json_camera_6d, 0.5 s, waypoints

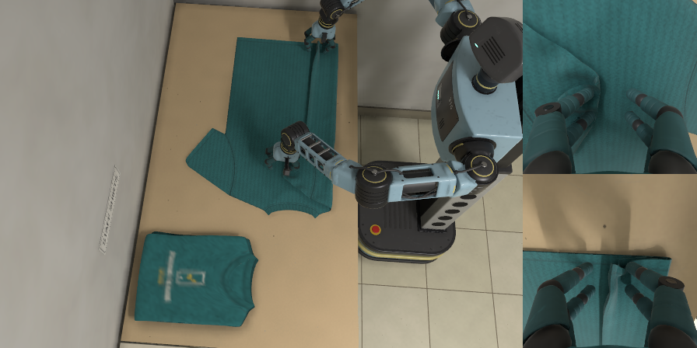R 210 -480 1959, -13 38 92, 99 11 10, 43, tips 19 -30 131, 19 30 131, -19 30 131, -19 -29 131. L 63 -37 1770, -18 37 91, -98 -13 -14, 43, tips 19 30 131, 19 -29 131, -19 -30 131, -19 30 131. Base. Camera 1651, 1 -38 -92
{"right": {"position": [0.210, -0.480, 1.959], "rotation": [0.065, -0.920, 0.386, 0.989, 0.110, 0.095], "gripper": 0.043, "thumb": [0.019, -0.030, 0.131], "index": [0.019, 0.030, 0.131], "middle": [-0.019, 0.030, 0.131], "ring": [-0.019, -0.029, 0.131]}, "left": {"position": [0.063, -0.037, 1.770], "rotation": [-0.067, 0.921, -0.383, -0.982, -0.129, -0.139], "gripper": 0.043, "thumb": [0.019, 0.030, 0.131], "index": [0.019, -0.029, 0.131], "middle": [-0.019, -0.030, 0.131], "ring": [-0.019, 0.030, 0.131]}, "base": [0.000, 0.000, 0.000]}

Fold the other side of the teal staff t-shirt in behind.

{"right": {"position": [0.133, -0.491, 1.948], "rotation": [0.065, -0.921, 0.385, 0.965, 0.156, 0.210], "gripper": 0.043, "thumb": [0.019, -0.030, 0.131], "index": [0.019, 0.030, 0.131], "middle": [-0.019, 0.030, 0.131], "ring": [-0.019, -0.030, 0.132]}, "left": {"position": [-0.011, -0.047, 1.759], "rotation": [-0.069, 0.923, -0.379, -0.936, -0.191, -0.295], "gripper": 0.043, "thumb": [0.019, 0.030, 0.131], "index": [0.019, -0.030, 0.131], "middle": [-0.019, -0.030, 0.131], "ring": [-0.019, 0.030, 0.131]}, "base": [0.000, 0.000, 0.000]}
